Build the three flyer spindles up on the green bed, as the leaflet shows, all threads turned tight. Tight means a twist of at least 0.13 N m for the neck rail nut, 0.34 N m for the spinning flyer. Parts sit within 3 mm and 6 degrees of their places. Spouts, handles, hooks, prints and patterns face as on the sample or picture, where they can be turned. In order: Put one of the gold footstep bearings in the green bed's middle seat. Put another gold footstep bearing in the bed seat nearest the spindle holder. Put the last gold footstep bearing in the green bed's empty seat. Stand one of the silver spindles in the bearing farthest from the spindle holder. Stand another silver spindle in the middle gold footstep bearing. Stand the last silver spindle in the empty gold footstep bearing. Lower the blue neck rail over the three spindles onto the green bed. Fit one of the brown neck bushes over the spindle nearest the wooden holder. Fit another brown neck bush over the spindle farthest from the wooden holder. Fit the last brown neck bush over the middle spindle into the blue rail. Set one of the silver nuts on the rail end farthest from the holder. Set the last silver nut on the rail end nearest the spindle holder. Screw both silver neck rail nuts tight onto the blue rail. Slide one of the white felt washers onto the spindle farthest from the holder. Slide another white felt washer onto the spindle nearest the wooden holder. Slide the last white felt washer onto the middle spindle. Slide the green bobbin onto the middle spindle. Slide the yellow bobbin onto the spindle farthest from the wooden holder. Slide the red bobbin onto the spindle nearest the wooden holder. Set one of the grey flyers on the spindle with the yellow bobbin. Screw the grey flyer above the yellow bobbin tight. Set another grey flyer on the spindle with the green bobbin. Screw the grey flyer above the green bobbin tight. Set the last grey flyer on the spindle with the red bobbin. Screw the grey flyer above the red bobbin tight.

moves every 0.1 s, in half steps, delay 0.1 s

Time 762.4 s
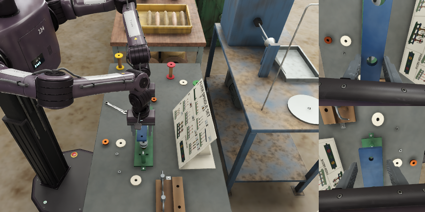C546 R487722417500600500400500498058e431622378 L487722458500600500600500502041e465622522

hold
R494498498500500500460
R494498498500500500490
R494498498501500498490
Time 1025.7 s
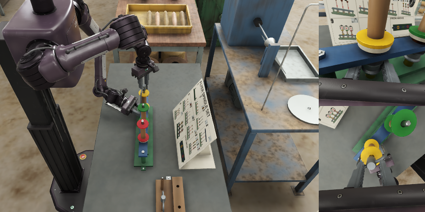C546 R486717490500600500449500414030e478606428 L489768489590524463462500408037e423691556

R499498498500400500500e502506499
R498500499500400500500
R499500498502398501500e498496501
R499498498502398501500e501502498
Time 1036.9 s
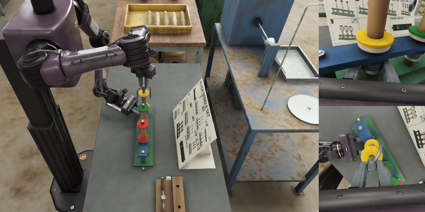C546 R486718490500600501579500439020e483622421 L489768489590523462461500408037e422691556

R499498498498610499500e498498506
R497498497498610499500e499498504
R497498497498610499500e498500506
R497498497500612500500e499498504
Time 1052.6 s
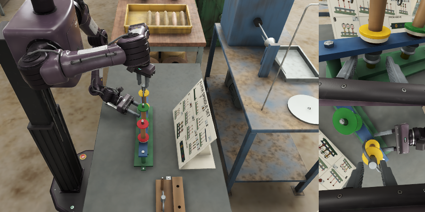C546 R486713488500600500413500549032e482614418 L478768493589523462461500408056e417690559

R516502407500490500500e507486419 L473498507e473498509
R521508394500488500500e503492410 L489498501
R521510390500488500500e496490406
R521510390500488500500e491502407
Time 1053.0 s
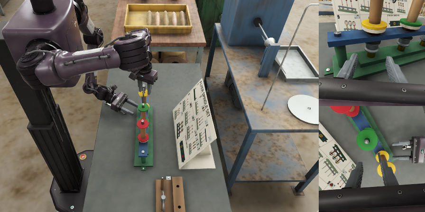C546 R490713467500600500409500542035e482611398 L473768495589523462461500408056e414690560

R518512391499486502500
R518514391500486500500
R518516391500488500500
R521518390500488500500
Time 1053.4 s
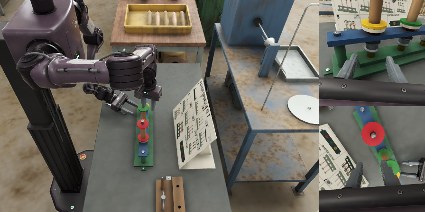C546 R494716444500600500405500532035e477612378 L473768495589523462461500408056e414690560

R521520390498488499500e466500431
R520522393498488499500
R519526395500488500500e461520434
R521530396500486500500e458536431
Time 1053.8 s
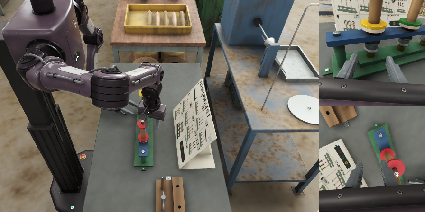C546 R499721420500600500403500523035e469614362 L473768495589523462461500408056e414690560

R519534395500486500500e455544435
R518534397498488499500e460542448
R518536397498488499500e462540457
R518536397501486498500e463532466
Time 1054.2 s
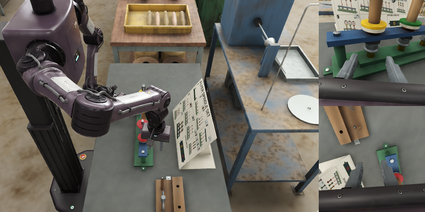C546 R503728400499600500401499515035e461621352 L474768495589523462461500408056e414690560

R518538399500486500500e472520474
R517536401498488499500e478524480
R518536406499488498500e483522485
R516532415501490498500e490518491
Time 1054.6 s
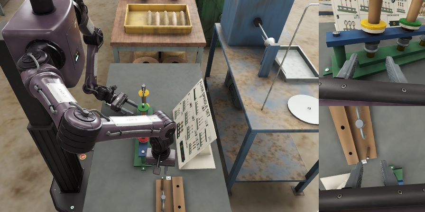C546 R508737374499600500400499504035e453628344 L473768495589523462461500408056e414690560

R512526431500492500500e500510500
R508520446498492499500e503508503
R506510469
R501504488
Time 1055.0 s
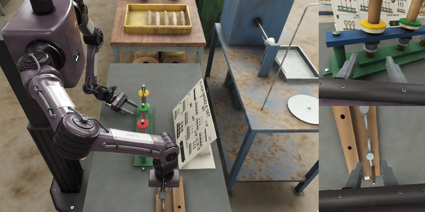C546 R511743360500600500400500497035e452630344 L474768495589523462461500408056e414690560

hold
hold
hold
hold
hold
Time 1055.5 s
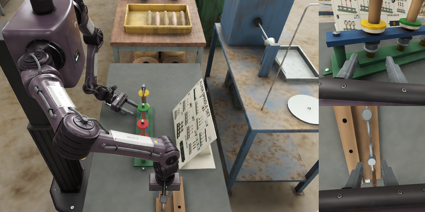C546 R511744359500600500400500498035e452630344 L473768495589523462461500408056e414690560

R498496506 L499500504
hold
hold
hold
R498508501
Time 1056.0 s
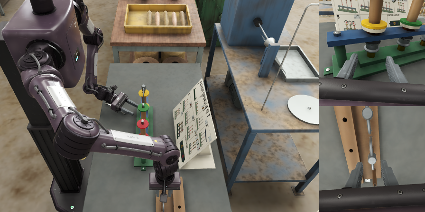C546 R511743360500600500400500498035e452630344 L474768495589523462461500408056e414690560

R498520501
R498530501502498501500
R498536501
R498530501
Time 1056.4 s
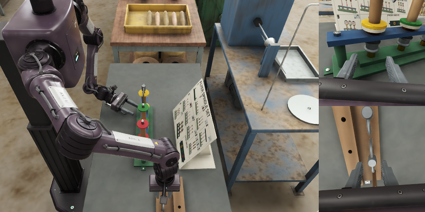C546 R511749360500600501400500497035e454633346 L474768495589523462461500408056e414690560

R498520501
R498508501
R498500501
hold
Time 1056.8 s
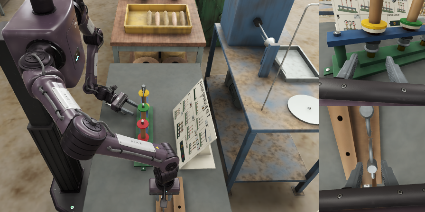C546 R511753360500600501400500497035e455635346 L474768495589523462461500408056e414690560

R498498501498500499465
hold
R498498501500500500500
hold
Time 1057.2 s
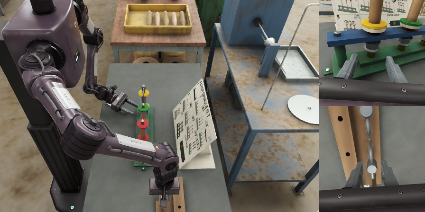C546 R511753360500600500400500497028e455635346 L474768495589523462461500408056e414690560

hold
hold
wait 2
R499484502 L497502489e493504494
R499466502 L495504472e485512486
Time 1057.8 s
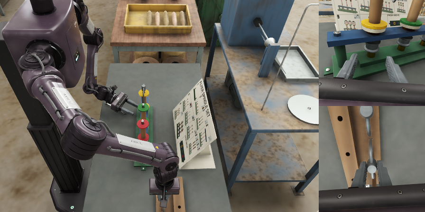C546 R511753360500600500400500497020e455634346 L474768495589523462461500408056e413690560

R499442502 L489504446e485520469
R496424501500494500500 L484504426e491526454
R498414501500480500500 L494500414499498502500e501528449
R497416505500462500500 L505498417
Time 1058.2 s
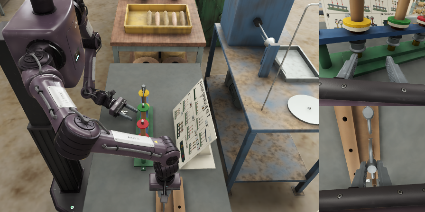C546 R511740360500600500400500493020e450628342 L472769482590523462461500408056e411696551

R494424521500444500500 L512496437
R492434537500430500500 L513496464
R488442553500424500500 L517496484
R485448564500422500500 L523498490500500500500
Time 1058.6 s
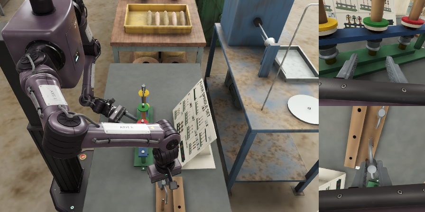C546 R510724365500600500414500450020e447622341 L475769469590524463462499408056e412698545

R483454572500422500500 L537500487
R481458574500420500500 L548500482e534502482
R480460575500420500500 L546498481e534500482
R482462578500422500500 L537498485e524500486
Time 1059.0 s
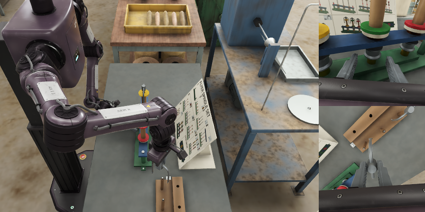C546 R507716378500600500451500413020e449619342 L482769466590524463462499408056e416699542

R481462582500422500500 L525498490
R478464585502422501500e531472531 L516500496
R479464588502422501500e534468536 L507500498
R480466586500422500500e537470541 L502498501500500500460
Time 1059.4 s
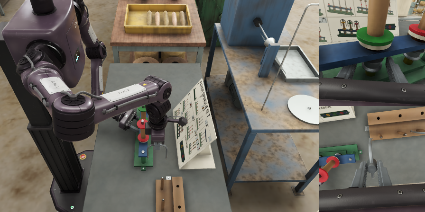C546 R503707398500600500516500401020e456612349 L489769463590524463462500408056e420699540

R480468586500422500500e538472545 L499498502500500500460
R477468587500422500500e537472549 L498498501500500500460
R479468588500422500500e536474551 L498498501500500500460
R477472587500422500500e535472557 L499498502500500500461
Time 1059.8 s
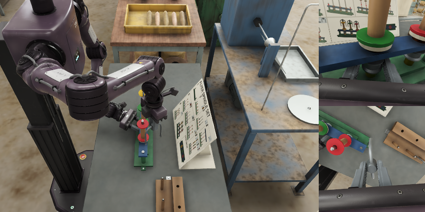C546 R499701417500600500570500428020e464605359 L489769463590524463462500408039e420699540

R480474586502422501500e532472560
R480474584502422501500e529474561
R481476582500422500500e527474565
R479480579500422500500e522476566
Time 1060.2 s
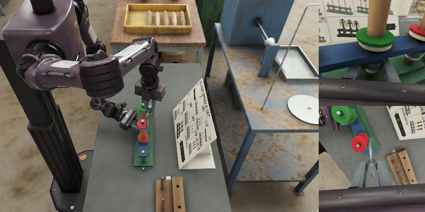C546 R495695435500600500598500480020e470599373 L489769463589524463461500408038e420699540

R480484577502422501500e518480565
R483486574500422500500e516480566
R482492570500422500500e514482566
R482496568502422501500e510486565
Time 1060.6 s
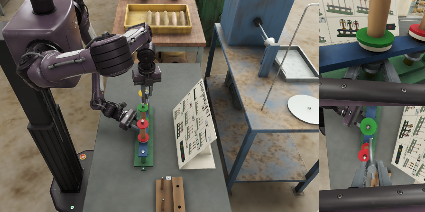C546 R492693450500600500595500532020e473596384 L489769463589524463461500408038e420699540

R484504562502422501500
R486512554501422498500
R486522544501426498500
R489528532500434500500
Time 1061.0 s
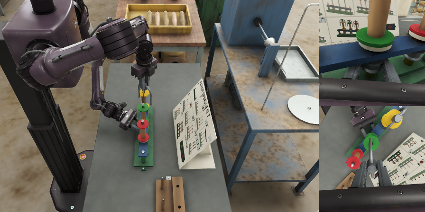C546 R488695465500600500554500584020e476593400 L489769463589524462461499408038e420699540

R494528517500450500500
R497522505502470501500
R498512501502486501500
hold
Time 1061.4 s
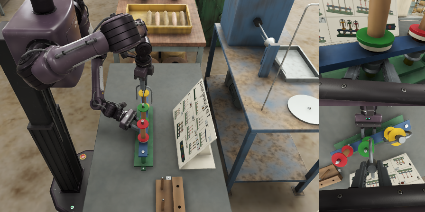C546 R488701469500600500525500597020e477595404 L489769463589524462461499408038e420699540

hold
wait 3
R497498497
hold
hold
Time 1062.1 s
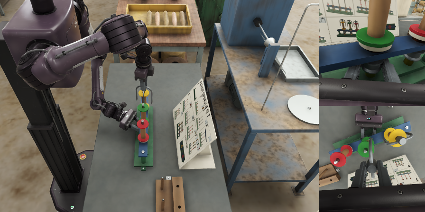C546 R487701468500600500524500597020e477595404 L489769463589524462461499408038e420699540

hold
R495510495
R494526490
R494546484
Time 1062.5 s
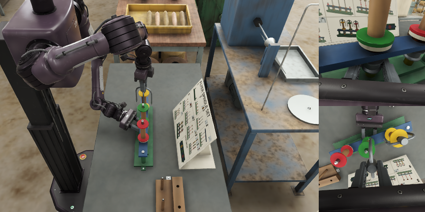C546 R487704467500600500524500597020e477596404 L489769463589524462461499408038e420699540

R492560481
R492558483499500498500
R493546488
R496530493
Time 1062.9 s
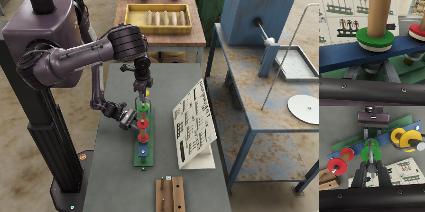C546 R486717464500600499524500597020e480603404 L489769463589524462461499408038e420699540

R497516497
R498508499
R498506501500506500500
R498502499500544500500
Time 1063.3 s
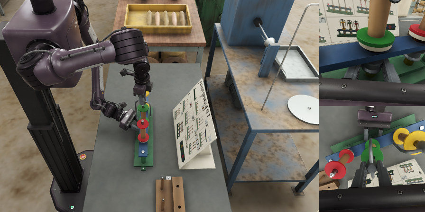C546 R486720464500600500526500597020e481605405 L489769463589524462461499408038e420699540

R496500499500584500500
R498500499500600500500
R499502498500604500500e506530491
R499502498500604500500
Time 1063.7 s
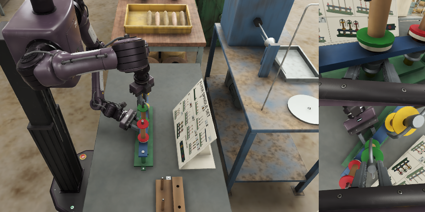C546 R486720464500600500582500558020e482611401 L489769463589524462461499408038e420699540

R498502499498604499500
R498502499498604501500
R497502497498604499500
R497502497498604499500
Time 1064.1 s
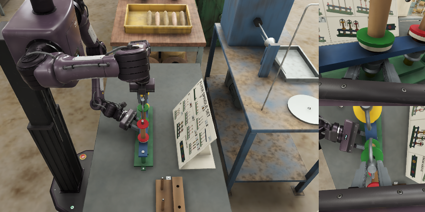C546 R486720464500600500598500483020e483617398 L489769463589524462461499408038e420699540

R497502497498604501500
R497502497498606501500e502524492
R496502499498606499500e501502504
R496502499498604499500
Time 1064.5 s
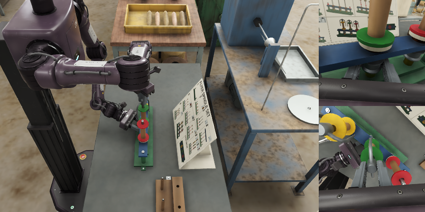C546 R486720464500600500556501417020e484621396 L489769463589524462461499408038e420699540

R496502499498602499500e501506498
R499502498498604501500e499496502
R499502498498604501500
R498502499498604501500e501498502
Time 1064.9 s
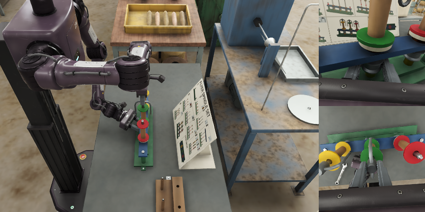C546 R486720464499600501481501402020e483622395 L489769463589525462461499408038e420700541

R496502499498604499500
R496502499498604501500e501502504
R499502498498604501500e500496506
R498502499498604501500
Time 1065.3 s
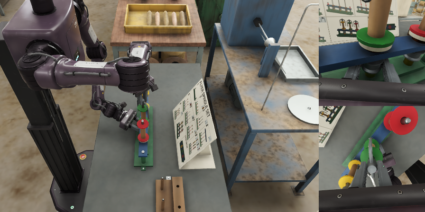C546 R486720464500600502417501444020e484622395 L489769463589525462461499408038e420699540

R496502499498604501500e501502504
R497502497498604501500e500500506
R497502497498604501500
R496502499498604501500e501510502
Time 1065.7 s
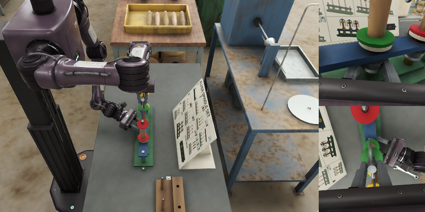C546 R486720464501600501402500519020e484624395 L489769463589525462461499408038e420699540

R498502499498606501500e502500509
R499502498499604502500 Le501500498
R499502498499596502500e499522496
R498502499498560499500 Le502504501
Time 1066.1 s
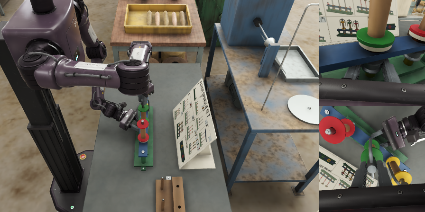C546 R486720464500600501443499582020e484626394 L489769463589525462461499408038e420699540

R496502499498522499500
hold
hold
R498498499500500500500
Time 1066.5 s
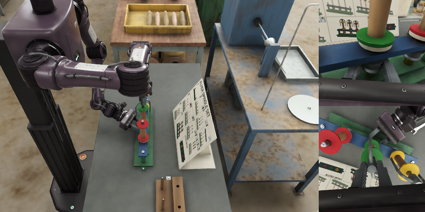C546 R486720464501600501451500587020e484626395 L489769463589524462461499408038e420699540

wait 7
R498498499500500500510
hold
hold
hold
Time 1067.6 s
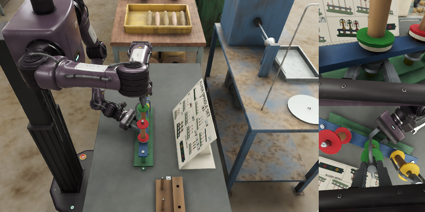C546 R486720464501600501452499588020e484626394 L489769463589525462461499408038e420699540

hold
hold
hold
R498492499498490499500e500482506
R498480499498472499500e498458514
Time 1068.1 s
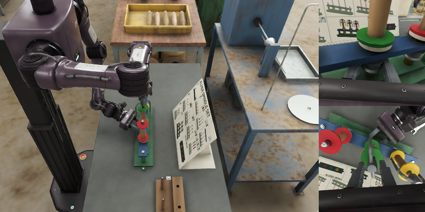C546 R486720464501600501452499588030e484626394 L489769463589525462461499408038e420699540

R498478501500444500500e497458512
R496488501500416500500e497466505
R496498499500400500500e497476512
R498500499500394500500
